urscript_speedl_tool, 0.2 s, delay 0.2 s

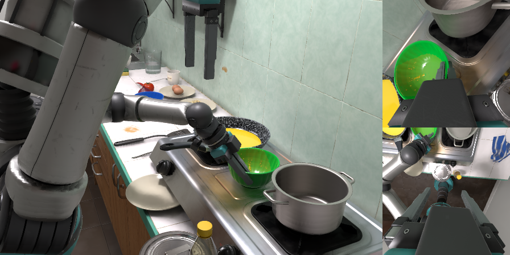R 17 187 696, 0 100 0, 39 0 -92, 80. L 166 545 868, 61 79 -5, -36 23 -90, 5. Camera 691, 1 41 91, 100 -1 0

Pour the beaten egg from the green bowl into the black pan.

speedl(in_tool([0.000, 0.000, 0.000, 0.00, 0.00, 0.00]), a=5) # right
rq_move(0) # right
speedl(in_tool([0.000, 0.000, 0.000, 0.00, 0.00, 0.00]), a=5) # left
rq_move(254) # left
